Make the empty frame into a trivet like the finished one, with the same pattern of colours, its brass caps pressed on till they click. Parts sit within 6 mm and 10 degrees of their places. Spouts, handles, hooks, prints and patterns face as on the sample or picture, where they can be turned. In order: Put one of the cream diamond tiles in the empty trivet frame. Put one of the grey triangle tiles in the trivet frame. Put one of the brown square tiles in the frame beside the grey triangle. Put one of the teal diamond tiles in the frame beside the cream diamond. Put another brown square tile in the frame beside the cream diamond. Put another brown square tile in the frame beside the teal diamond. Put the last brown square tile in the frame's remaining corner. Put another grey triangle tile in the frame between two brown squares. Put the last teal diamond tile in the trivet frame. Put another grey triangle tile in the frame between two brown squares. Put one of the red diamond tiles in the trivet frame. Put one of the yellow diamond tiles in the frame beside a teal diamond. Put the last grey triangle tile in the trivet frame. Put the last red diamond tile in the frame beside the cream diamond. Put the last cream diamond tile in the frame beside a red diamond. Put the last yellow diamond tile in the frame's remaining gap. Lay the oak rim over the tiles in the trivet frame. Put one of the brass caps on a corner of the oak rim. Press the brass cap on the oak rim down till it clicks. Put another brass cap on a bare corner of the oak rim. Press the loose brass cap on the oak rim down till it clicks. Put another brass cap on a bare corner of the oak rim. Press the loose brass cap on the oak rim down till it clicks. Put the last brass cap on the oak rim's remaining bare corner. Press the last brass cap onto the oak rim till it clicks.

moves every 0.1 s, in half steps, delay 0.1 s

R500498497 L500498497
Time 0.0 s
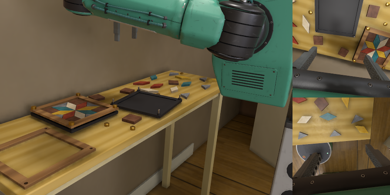C519 R578533614499600500551500586110e661519600 L476538533500600500449500414110e454497444

B497496496
B490485486
R506498498 B481472474
B474461464
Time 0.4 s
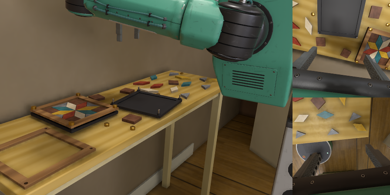C519 R585533615500600501554499584110e666519600 L481539537501600500447501415110e457497448

B471457459
B472459461
B478468469
B487481481
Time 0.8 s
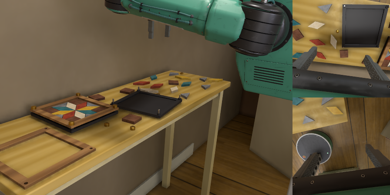C519 R626534625499600500563501578110e701519599 L514538559499600500437499422110e476497471

hold
hold
hold
hold
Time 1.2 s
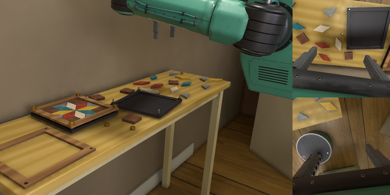C519 R630533624500600501564499577110e710518599 L516538561500600500436500423110e481498476

hold
hold
hold
hold
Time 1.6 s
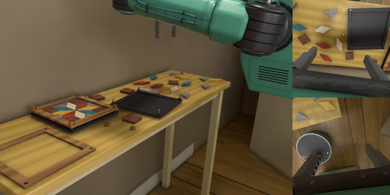C519 R632534625499600500565500576110e711519598 L518538562500600500436500424110e482497477

hold
hold
E501500
E515500
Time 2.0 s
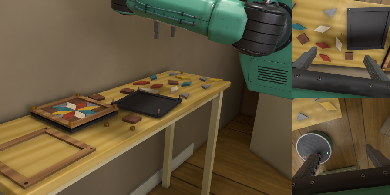C519 R631534625500600500564500577110e711518598 L517538562500600500436500423110e482497477

E539500
E560500
E563500
E545500
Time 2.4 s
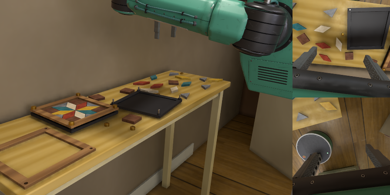C519 R631533625500600500564500576110e711518598 L517538562500600500436500423110e482497477

hold
hold
hold
hold
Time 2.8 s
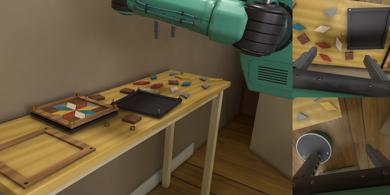C519 R631534625500600500564500576110e711519598 L518538562500600500436500423110e482497477

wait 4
R501500497
R500502500498500501500
R501504502
R502506503497500502500
R503510505496498505500
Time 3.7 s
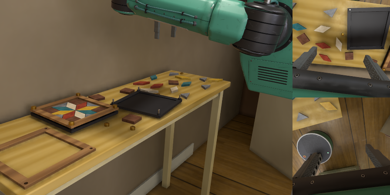C519 R631534625499600499564501577110e711519598 L517538562500600500436500423110e482497477

R501512506496498505500e499514498
R501514509496498505500e500514500
R499516510496498505500e496516500
R499522510493498504500e496518500
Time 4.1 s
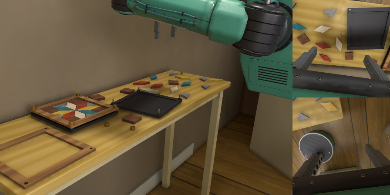C519 R632537627496600496563506577110e711522598 L518538562500600500436500423110e482498477

R496522509493498507500e496520500
R496530509493496507500e497522499
R494528513494496509500e494522501
R490532514494494509500e492524503
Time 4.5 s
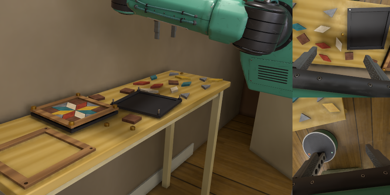C519 R631543630492599490561513578110e711527598 L518538562500600500436500423110e481497477

R487536513491494508500e489526505
R481536512491492508500e485526507
R477538512492492510500e484524508
R473540510492490510500e482526509
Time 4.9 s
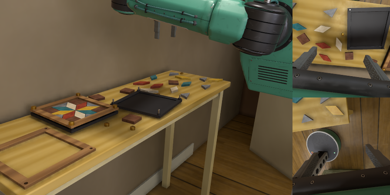C519 R628551634486598484556521580110e708533598 L517538562500600500436500423110e482497477

R468542508493488511500e478528509
R463542509493488511500e472528513
R458542508495488510500e467526516
R451542505494486509500
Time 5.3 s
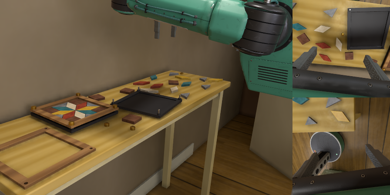C519 R621560636480595476548530583110e704539600 L518538562500600500436500423110e482497477

R447540505495484510500e458522519
R443538503496482509500e454520521
R440536502498482508500e451516524
R437532502500482507500e447516524
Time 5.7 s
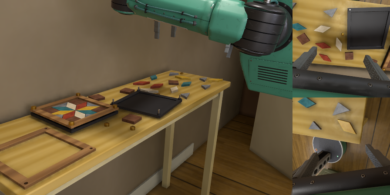C519 R609569638477593469535537586110e696543604 L517538562500600500436500423110e482497477

R434528501501480506500e444512523
R433526499501480506500e442506524
R433522499503480505500e442500524
R434518501505480504500e440494525
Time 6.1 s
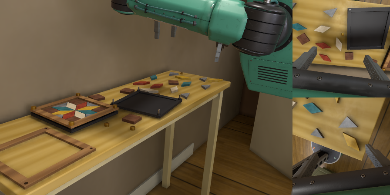C519 R595576639478591466521539590110e685545609 L517538562500600500436500423110e482497477

R434512501507478503500e440488525
R438508503508478502500e444482523
R442504506510480501500e443480522
R446502508512482500500e444474521
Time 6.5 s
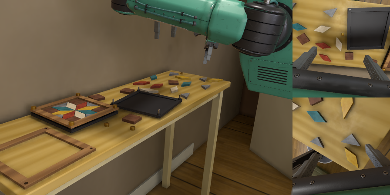C519 R581580639482592466505535593110e673542614 L517538562500600500436500423110e482497477

R450498510513482499500e446468520
R455494511513482499500e450466517
R459490514513482499500e448466516
R466488517515484498500e452466514
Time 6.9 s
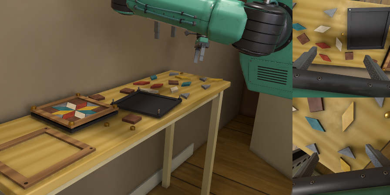C519 R570580642487595472492527596110e662536618 L517538562500600500436500423110e482497477

R469484519515484498500e455464511
R475482520514486496500e457460510
R478480521516488495500e460462508
R482478523516490495500e468458506
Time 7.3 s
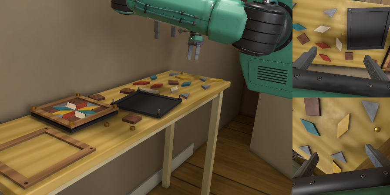C519 R563577646492598480481518597110e654528621 L517538562500600500436500423110e482497477

R485478521514490496500e470462505
R489476524512492497500e472464504
R492478521512492497500e473472503
R496478519512494497500e478474502
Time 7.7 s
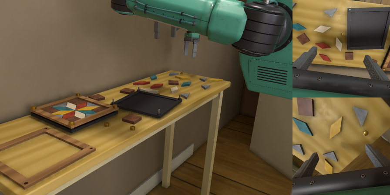C519 R559574652496599490474509596110e649519622 L517538562500600500436500423110e482497477

R495480515510494496500e479476501
R497482514508496497500e481478500 Le502506503
R497484511508496497500e486484500
R501486509e486488500 Le502500503
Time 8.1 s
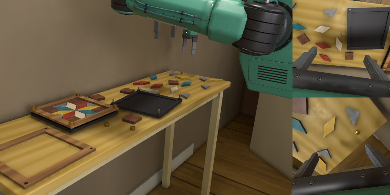C519 R558570656499600497470503595110e646514622 L517538562500600500436500423110e482497477

R500488504503498498500e486488500
Re490496499
hold
R501498497
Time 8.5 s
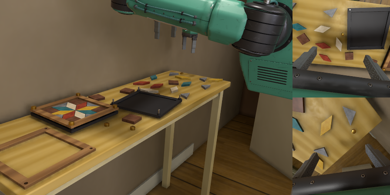C519 R558568658500600500469500595110e645511622 L518538562500600500436500423110e482497477

hold
hold
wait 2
R500496493
R500494493
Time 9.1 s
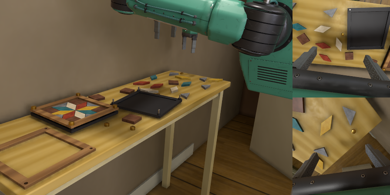C519 R558568658500600500469500595110e645511622 L517538562500600500436500423110e482497477

hold
hold
hold
R494506499501498502460 L496514500500500500460
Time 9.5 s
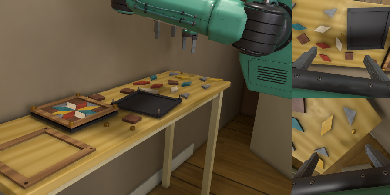C519 R558568657500600500469500595110e645511622 L517538562500600500436500423110e482497477

R488516500501496502460 L490534504500498500460
R480526503500492500460 L485558510500498500460
R474534507500490500474 L480574513500498500473
R468542508500488500500 L477588517500498500500
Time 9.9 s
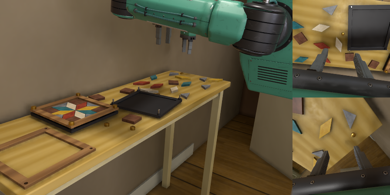C519 R555572658500600500465500594051e643513622 L515547564500600500437500423053e481501478

R464544511500488500500 L475598520501496502500
R464546511502486499500 L475602520503496501500
R464546511503486501500 L474602519502496499500
R465548508501486502500 L474600519
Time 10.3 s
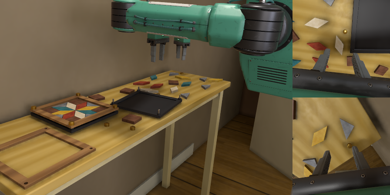C519 R547583661500600500456501590051e633517621 L510568568500600500439500421052e481511479

R463544509501486502500 L475600520501496502500
R468536508500488500500 L477590517
R471524506501490502500e449512487 L481576514501498502500
R480522503501492502500 L485556510500498500500
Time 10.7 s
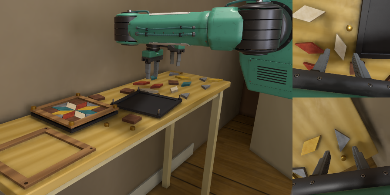C519 R539593663499600499447501585051e621523618 L504591573500600500440500420052e484525483

R488520503 L492538505
R494516499502498499500 L497516502
hold
hold
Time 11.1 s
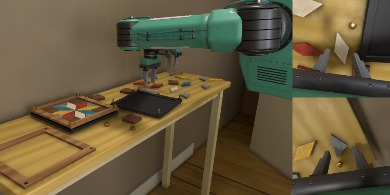C519 R537596664499600500445500584051e618524617 L502596575500600499441499419052e485528484

hold
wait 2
L500498496
L501496494
hold
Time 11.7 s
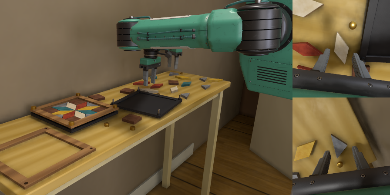C519 R537596664500600500445500584051e618524617 L502596574500600500441500419052e485528484

hold
hold
R501514497498498501500 L499514498503500501500
R501530494 L497530499
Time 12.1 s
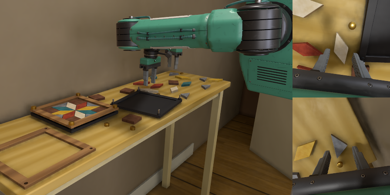C519 R537596664499600500445500584051e618524617 L503596574500600500441500419052e485527484

R501534494 L497534499
R500526496 L499528498
R501518497 L502520496
R502512496 L502512496
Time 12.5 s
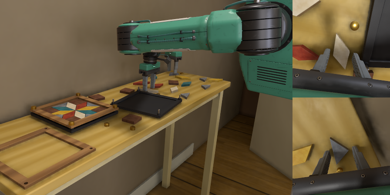C519 R537604664499600499444501583051e617528617 L502603575500600500441500419052e486531484

hold
L501500497
R501496497
hold
L501498497500498500460
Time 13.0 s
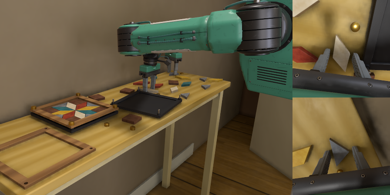C519 R537605664499600499445500583051e617529616 L502604575499600501441500419052e486532484

L501498497500498500460
L501498497500500500460
hold
L501494497
L501480497
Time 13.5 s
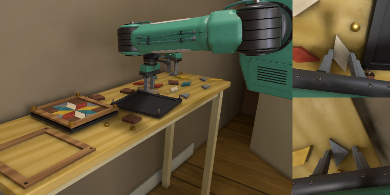C519 R537605664499600499445500583051e617529616 L502604575499600500441500419037e486532484

L500464496
L501454483502506499500
L506452464500512500500
L505454440500518500500
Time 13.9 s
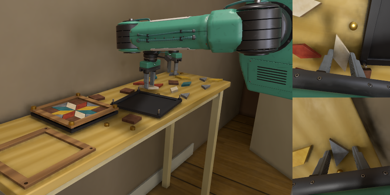C519 R537605664499600499444500583051e617529616 L502598574500600501440501420037e484529483

L507460425500524500500
L509476409500528500500
L511490401497532499500
L512500395497534499500
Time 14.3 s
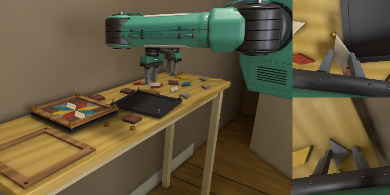C519 R537605664499600499444500583051e617529616 L504590559499600502428500431037e476524470

L512500395499534498500
L512500395500534500500
L512502398498534501500
L510510407497530499500
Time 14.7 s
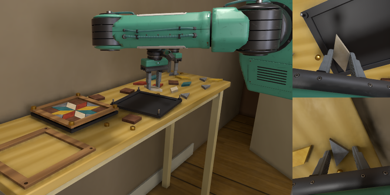C519 R537605664499600499445500583051e617529616 L506590538499600502413500451037e470523453

L510518421499526498500
L508526438500520500500
L507528458500514500500
L503518479
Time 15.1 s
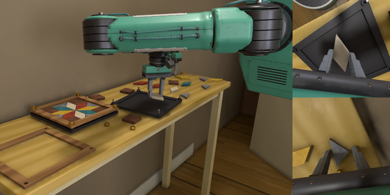C519 R537605664499600499445500583051e616529616 L508594521500600501405500468037e467524439

L502506492
hold
hold
L501506497498500501500
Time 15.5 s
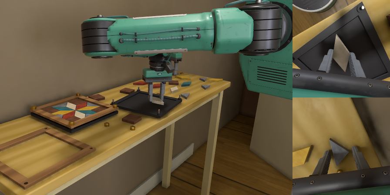C519 R537605664499600499445500583051e616529616 L509597519500600501404500471037e467525437

L501514497
L501516497
L501512497
L502510499
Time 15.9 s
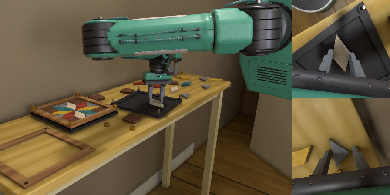C519 R537605664499600499444500583051e616529616 L509600518499600500404499471037e467527437

L502510499
hold
hold
hold
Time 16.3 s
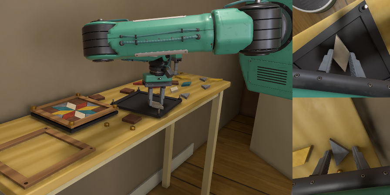C519 R537605664499600499445500583051e616529616 L509601518499600500404499471037e467528438

R501498497500500500460 L501500497500500500531
R501498497500500500460
R501498497500500500460
R502498496500500500490
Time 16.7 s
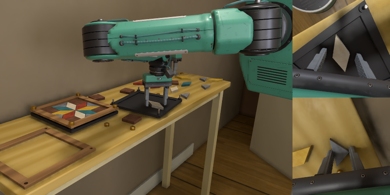C519 R537605664499600499445501583036e616529616 L509601518499600500404499471068e467528438

R502488496500500500490 L501488497
R502472496500500500490 L501474497
R499458491500504500500 L501460497500498500500
R496452482500510500500 L499452494500496500500
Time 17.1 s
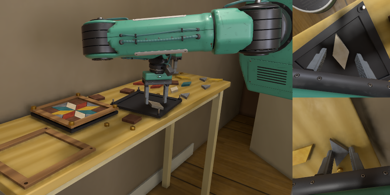C519 R537601663499600499445501583036e617528617 L509598518499600500404499471068e467527437

R488450470500516500500e501472502 L493462488500492500500
R482448457500524500500 L488480481500490500500
R479460444500532500500 L486494478500486500500
R474480436500536500500 L484498475500484500500e497494473
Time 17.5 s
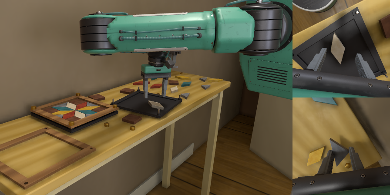C519 R534591655499600499460500592036e620522618 L506592515499600500407499463068e466523433

R473496434500538500500 L484500475500484500500
R472500433500538500500 L484500475502482499500
R474498432500540500500 L483500473500482500500
R473496430500540500500e480500494 L483498473500484500500
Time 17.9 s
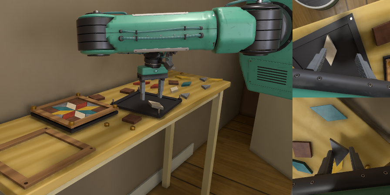C519 R528590643499600500484500599036e619522618 L503592511500600500412500453068e466522428

R474498432500540500500e477496493 L486498474500484500500
R472498433500538500500 L486498474500482500500
R472498433500538500500 L483500473500482500500
R473498434500540500500 L484498475500482500500
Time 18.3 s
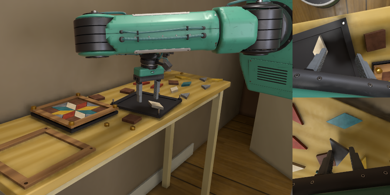C519 R523590629499600500513500599036e616521617 L500592505500600500418500442068e466522421

R475500433500540500500 L484498475500482500500
R474498432500540500500 L484498475500484500500
R472498433500540500500e465496486 L484498475500484500500
R472498433500538500500 L484498475500482500500
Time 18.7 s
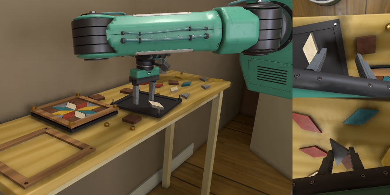C519 R517590614500600500541500591036e611522615 L496592500500600500426500433068e467522414

R473498434500538500500 L484498475500482500500
R475498433500540500500 L484498475500482500500
R475498433501540502500 L484498475500484500500
R475498433501538502500 L486498474500484500500
